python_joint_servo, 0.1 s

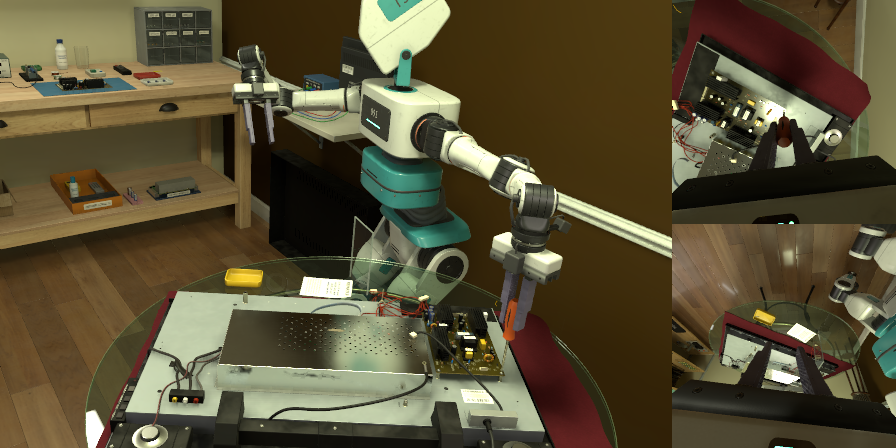R joints 79 28 -45 91 -82 98 153, 480 -44 338, 0 58 -81, -100 -1 0, 46. L joints 94 95 -72 39 -108 103 139, 181 811 214, 0 1 -100, -29 96 1, 23. Torso joints 298. Base. Camera 923 1664 888, -34 -84 -42, -94 35 6
right.servo_j([1.382, 0.484, -0.793, 1.581, -1.431, 1.719, 2.666])
right.gripper.move(0.046)
left.servo_j([1.634, 1.653, -1.252, 0.678, -1.882, 1.800, 2.424])
left.gripper.move(0.023)
torso.move(0.298)
base.move(0.000, 0.000, 0.000)

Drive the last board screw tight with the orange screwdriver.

right.servo_j([1.385, 0.481, -0.794, 1.578, -1.432, 1.719, 2.667])
left.servo_j([1.593, 1.644, -1.226, 0.652, -1.869, 1.792, 1.931])
left.gripper.move(0.000)
